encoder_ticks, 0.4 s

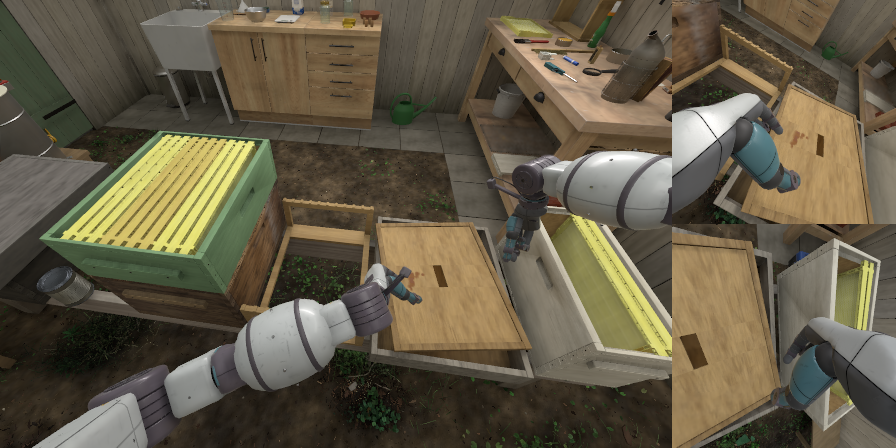R joints 104 56 -108 72 84 -83 66, 656 -525 760, -64 25 -73, 38 -72 -58, 33, tips 21 21 154, 22 94 154, 9 55 93. L joints 49 20 -66 113 2 -70 123, 556 -188 752, 11 -75 -65, -85 -42 33, 52, tips 22 -9 153, 22 -108 155, 8 -54 93. Torso joints 463. Base. Head 0 49. Camera 203 0 1420, 66 0 -75, 0 -100 0
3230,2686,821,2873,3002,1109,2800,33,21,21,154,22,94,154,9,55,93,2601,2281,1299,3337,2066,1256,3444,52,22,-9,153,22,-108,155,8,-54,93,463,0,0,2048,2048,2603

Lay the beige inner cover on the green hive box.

3176,2665,814,2784,3008,1176,2747,33,22,21,153,22,95,154,9,55,93,2670,2221,1344,3222,2254,1110,3400,32,22,-22,153,22,-93,155,8,-54,92,463,0,0,2048,2048,2603
